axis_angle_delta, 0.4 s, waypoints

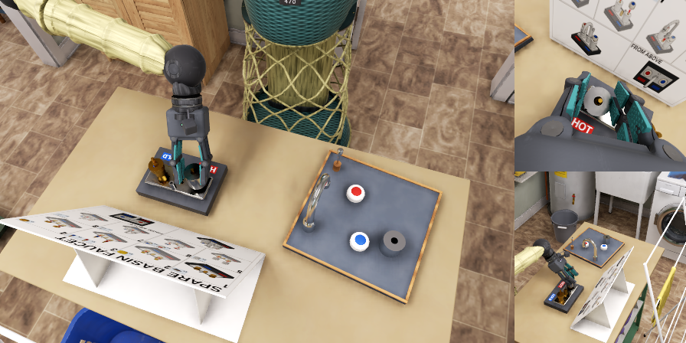R 739 -148 104, 64 7 -77, 11 -99 0, 44. Camera 1110 117 834, -47 -14 -87, -17 98 -7

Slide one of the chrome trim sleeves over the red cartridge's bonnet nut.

position: -0.1 0.0 -1.1; gripper: 4.1
